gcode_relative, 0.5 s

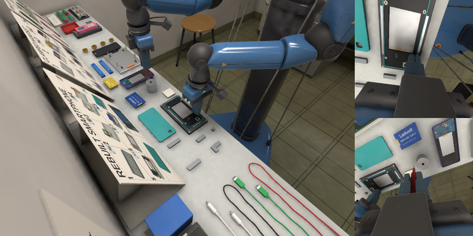R 409 -203 158, 0 0 -100, -23 -97 0, 13. L 342 1 41, 0 0 -100, -100 0 0, 1. Base. Camera 693 349 605, -38 -50 -78, -78 63 -2

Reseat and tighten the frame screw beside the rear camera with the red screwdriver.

T1 G91 G1 X0.0 Y0.0 Z0.0 A0.0 B0.0 C0.0 S0.1
T2 G91 G1 X-0.6 Y0.8 Z-2.8 A0.0 B0.0 C0.0 S8.0
